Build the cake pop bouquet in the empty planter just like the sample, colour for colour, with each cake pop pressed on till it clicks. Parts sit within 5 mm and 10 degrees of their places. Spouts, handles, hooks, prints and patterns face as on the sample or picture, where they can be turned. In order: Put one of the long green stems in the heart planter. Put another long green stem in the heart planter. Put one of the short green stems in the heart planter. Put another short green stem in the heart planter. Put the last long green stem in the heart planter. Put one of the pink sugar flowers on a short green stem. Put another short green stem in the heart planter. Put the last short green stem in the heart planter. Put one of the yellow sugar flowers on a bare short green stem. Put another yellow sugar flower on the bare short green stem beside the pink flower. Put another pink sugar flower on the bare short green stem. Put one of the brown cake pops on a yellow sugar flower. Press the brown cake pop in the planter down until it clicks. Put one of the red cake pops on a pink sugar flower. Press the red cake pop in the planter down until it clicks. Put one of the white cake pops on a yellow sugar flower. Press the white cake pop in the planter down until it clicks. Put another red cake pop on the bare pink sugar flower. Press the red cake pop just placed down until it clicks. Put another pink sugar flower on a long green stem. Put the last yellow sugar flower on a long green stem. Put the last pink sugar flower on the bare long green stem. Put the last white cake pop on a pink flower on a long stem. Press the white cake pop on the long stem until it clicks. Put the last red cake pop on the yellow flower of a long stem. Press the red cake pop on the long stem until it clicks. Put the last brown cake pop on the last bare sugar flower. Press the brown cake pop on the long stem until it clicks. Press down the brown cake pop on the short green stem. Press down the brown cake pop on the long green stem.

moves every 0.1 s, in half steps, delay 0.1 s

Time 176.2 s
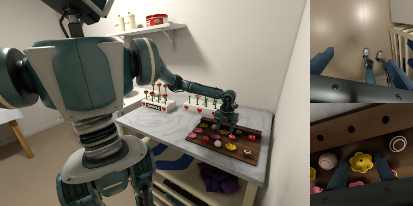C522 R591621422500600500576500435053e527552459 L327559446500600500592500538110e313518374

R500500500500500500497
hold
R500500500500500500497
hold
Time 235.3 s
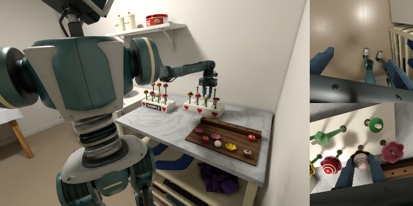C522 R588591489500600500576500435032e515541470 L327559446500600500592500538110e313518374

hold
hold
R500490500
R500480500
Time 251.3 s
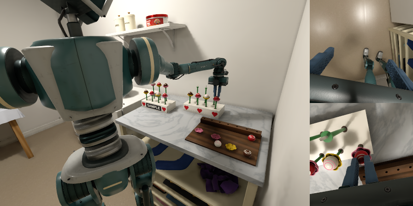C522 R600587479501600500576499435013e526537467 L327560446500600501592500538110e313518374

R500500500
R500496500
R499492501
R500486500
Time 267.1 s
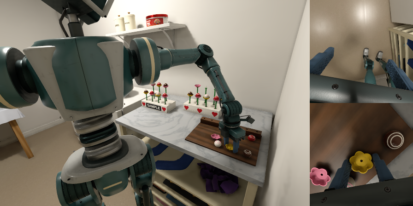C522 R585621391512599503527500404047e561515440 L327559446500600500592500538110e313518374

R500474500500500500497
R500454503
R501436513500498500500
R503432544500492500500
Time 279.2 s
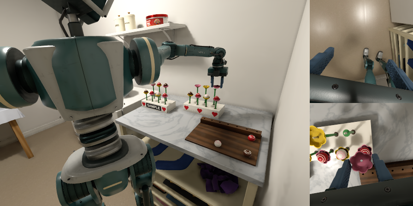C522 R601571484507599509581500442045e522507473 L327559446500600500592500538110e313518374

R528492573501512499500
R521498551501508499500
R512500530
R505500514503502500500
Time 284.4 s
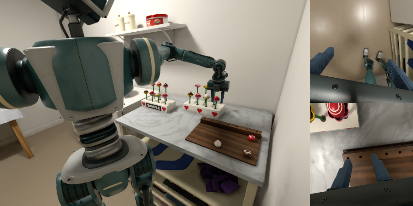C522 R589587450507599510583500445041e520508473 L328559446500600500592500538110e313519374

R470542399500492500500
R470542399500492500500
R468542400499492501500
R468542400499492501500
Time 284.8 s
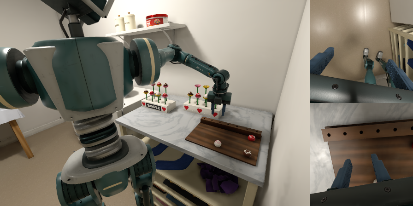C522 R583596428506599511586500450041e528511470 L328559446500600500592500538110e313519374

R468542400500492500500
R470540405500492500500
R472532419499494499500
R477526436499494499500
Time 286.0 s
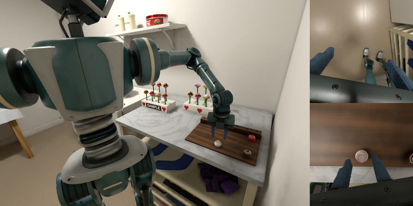C522 R572611398506599511590500457041e550518454 L327559446500600500592500538110e313519374

R500542500501500501497
R500536500e523492475
R500524500500500500497e516490482
R499512501e507498490
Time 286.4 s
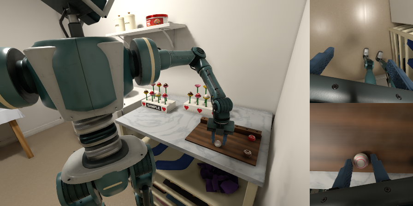C522 R573619398505599511590501457035e555518449 L328559446500600500592500538110e313519374

R500504500500500500497e503498497
hold
R500500500500500500497
hold
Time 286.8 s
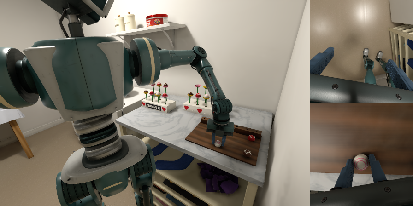C522 R573620398505599511590500457031e556517448 L327559446500600500592500538110e313519374

R500500500500500500497
R500498500
R500488500
R500474500500500500497
R498454504
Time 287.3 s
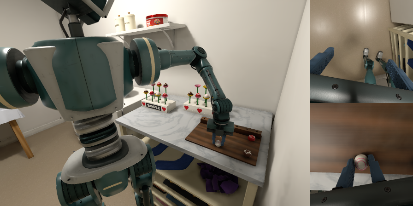C522 R573619398505599511590500457029e555517448 L328559446500600500592500538110e313519374

R500436514
R503430547500502500497
R505436581500506500500
R506446602500508500500
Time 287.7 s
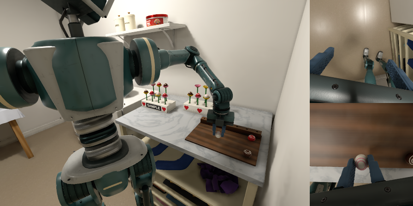C522 R573606402505599511590500457027e546515458 L328559446500600500592500538110e313519374

R507454609500508500500
R510458612500508500497
R510458612501508501500
R507456612501506501500
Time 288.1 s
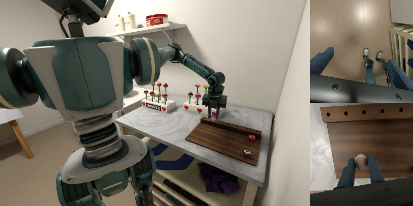C522 R574595426506599510587500451026e526509471 L327559446500600500592500538110e313519374

R507456612500506500500
R509458611500508500500
R509458611501508499500
R509458611501508499500
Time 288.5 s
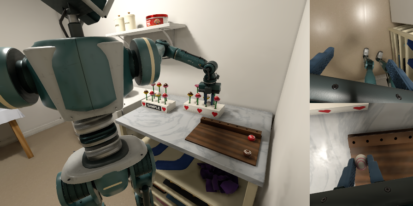C522 R576585450506599510585500447025e510504476 L327559446500600500592500538110e313518374

R506458610501508501500
R506458610501508501500
R509460611500508500500
R510466612500508500500
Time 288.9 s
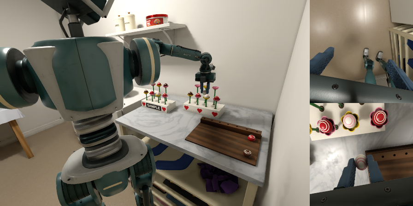C522 R578576475506599510581501442025e502502477 L327559446500600500592500538110e313519374

R509472613500508500500e510500499
R507478615501506499500
R509484613503506500500
R508490601
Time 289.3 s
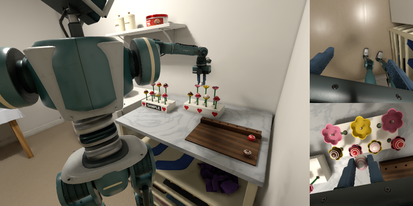C522 R580569500507599509578500438025e504503477 L327559446500600500592500538110e313518374

R507496579503504500500
R506498555
R503500533
R501500516500500500500
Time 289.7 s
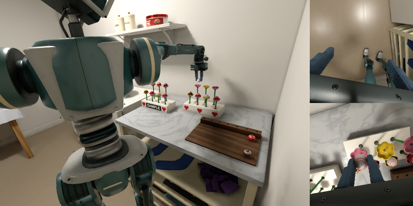C522 R581567518507599509576500435025e512507476 L328559446500600500592500538110e313518374

hold
hold
hold
hold
R499504499
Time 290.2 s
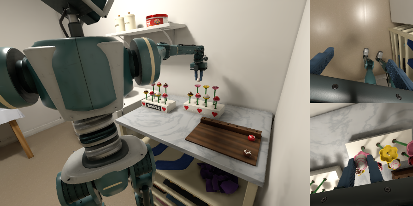C522 R581568520507599509576500435025e513508475 L327559446500600500592500538110e313518374

R496506496501500499500
R494508494
R493508493
R496508493
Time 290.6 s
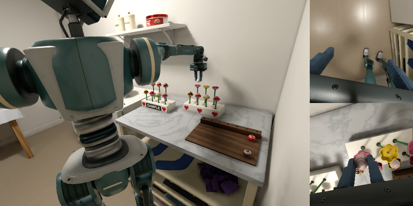C522 R580569519508599510576500435025e511508476 L327559446500600500592500538110e313518374

R496508493
R496508496
R497510497500500500507
R499512499500500500507
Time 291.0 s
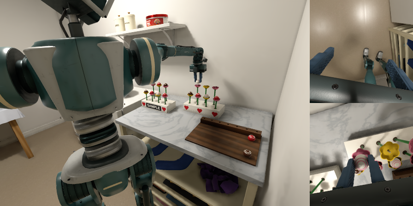C522 R579570518508599510576500435028e509508476 L328559446500600500592500538110e313518374

R500512500
R500510500500500500507
R500510500
R501512501
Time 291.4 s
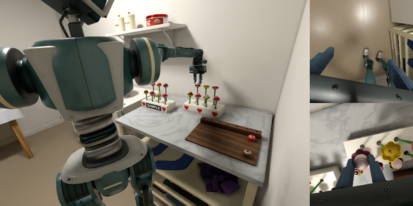C522 R579573517508599510576500436030e509510476 L328559446500600500592500538110e313518374

R501512501500500500507
R500510500e503500500
R500510500e503500500
R500508500e503502500
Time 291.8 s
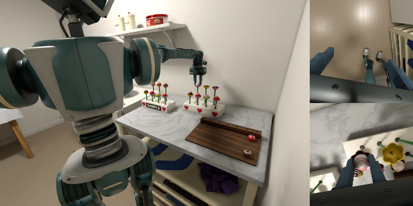C522 R579576518508599510576500436030e510511476 L328559446500600500592500538110e313518374

R500500500
hold
hold
hold
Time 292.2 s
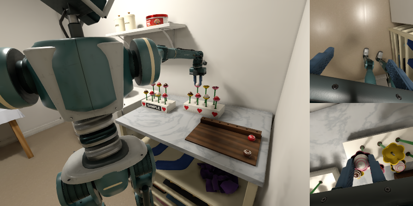C522 R579576518508599510576500435030e510511476 L327559446500600500592500538110e313519374

hold
hold
R500500500500500500510
R500500500500500500509
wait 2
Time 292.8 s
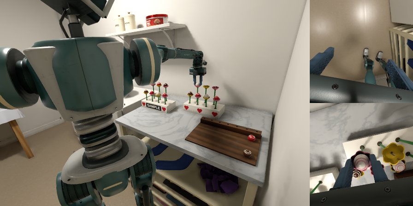C522 R579576518508599510576500436039e510511476 L327559446500600500592500538110e313519374

hold
R500490500
R500480497
R497474497499502501500
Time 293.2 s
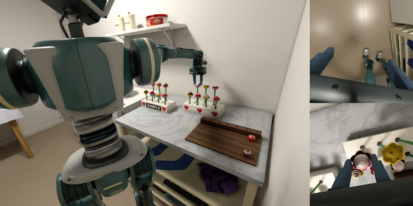C522 R579574518508599510576500436039e510510476 L328559446500600500592500538110e313519374

R496476496
R497486497
hold
R500500500
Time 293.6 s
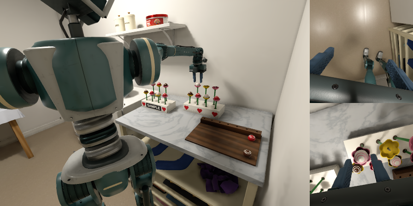C522 R579570517508599509576500435039e509508476 L327559446500600500592500538110e313519374

R500500500500500500474
hold
hold
hold
hold
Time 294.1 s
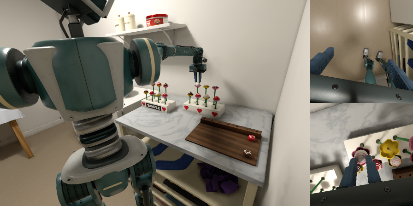C522 R579570517508599509576500435015e509508476 L327559446500600500592500538110e313519374

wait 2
R500506500
R499514501
R500518503
R499520501
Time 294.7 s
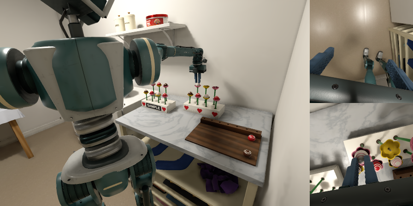C522 R579572517508599509576500435013e509509476 L327559446500600500592500538110e313519374

R500520500
hold
hold
hold
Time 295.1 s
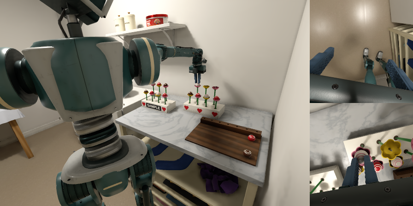C522 R579572517508599510576500435013e509509476 L327559446500600501592500538110e313519374

R500512500
R499508499
R500506494
R500506492
hold
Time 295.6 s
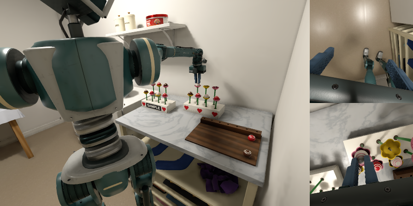C522 R579572516508599510576500435013e508509477 L327559446500600500592500538110e313519374

hold
R500506506
R500506511
R500506511
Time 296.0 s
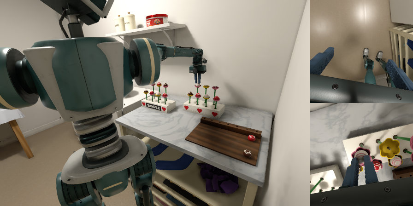C522 R578572516508599510576500435013e508509477 L327559446500600501592500538110e313519374

R500506508
hold
hold
R500502500
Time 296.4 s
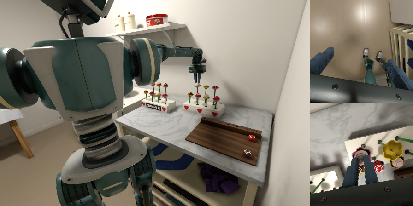C522 R578572518508599510576500435013e509509476 L327559446500600501592500538110e313519374

R500500500
R500494500
R500486500
R500480500
R502478496500500500528
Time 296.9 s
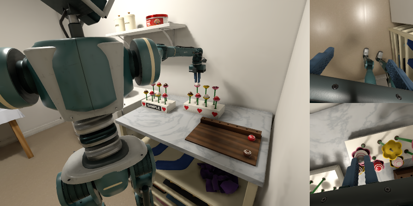C522 R578570518508599509576500435013e509509476 L328559446500600500592500538110e313519374

R509484478500498500500
R517496454500496500500e497484500
R524514427500496500500e497488500
R530530410500494500500e501494499
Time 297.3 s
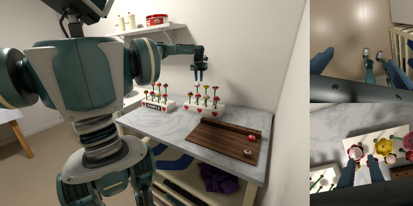C522 R580567513507599510577500436032e508506476 L327559446500600500592500538110e313519374

R535538403500494500500
R535540400500494500500
R533540399500494500500
R533538399500492500500
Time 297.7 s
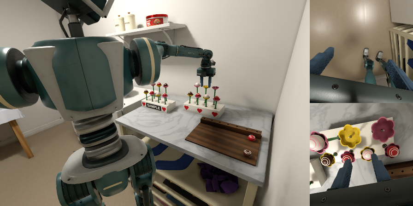C522 R587575492507599510580501439041e511506476 L328559446500600500592500538110e313518374

R536538399497492500500e544506488
R536540399497494500500
R535540400500494500500
R535538400500494500500
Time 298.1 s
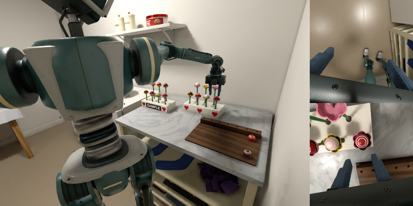C522 R595584470506599510583500444041e520508473 L327559446500600500592500538110e313518374

R535538400500494500500
R533538399500494500500
R535538400500494500500
R533538402500492500500e569514454
